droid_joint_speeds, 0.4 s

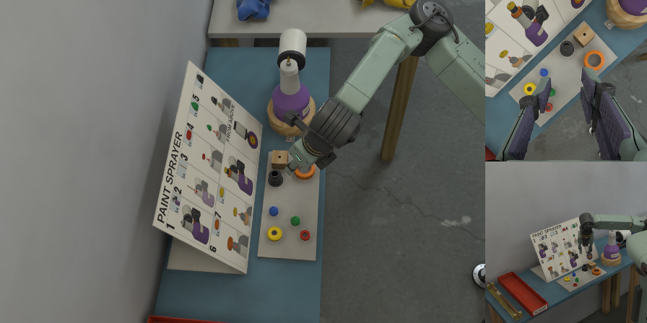R joints 27 107 -72 112 -89 104 104, 666 208 200, 35 -8 -93, -31 -95 -4, 38. Torso joints 561. Base. Camera 380 692 1143, 36 -39 -85, -85 -52 -12

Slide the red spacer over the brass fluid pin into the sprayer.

[-0.39, -0.04, -0.41, -0.12, 0.20, -0.22, 0.62, 0.68, -0.002, 0.000, 0.000, 0.000]
